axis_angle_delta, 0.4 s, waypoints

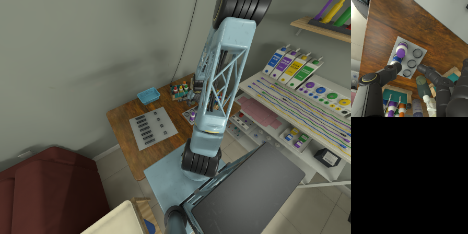R 447 -318 176, 4 2 -100, 93 36 4, 38, tips 0 -32 176, 30 125 157, 0 29 178, -30 125 157. Camera -1 163 948, 47 -32 -82, -56 -83 0

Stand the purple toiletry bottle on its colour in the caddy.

position: -3.1 1.0 -1.9; rotation: -0.30 0.59 -0.75 0.7; thumb: 0.0 0.0 0.0; index: 0.0 0.0 0.0; middle: 0.0 0.0 0.0; ring: 0.0 0.0 0.0
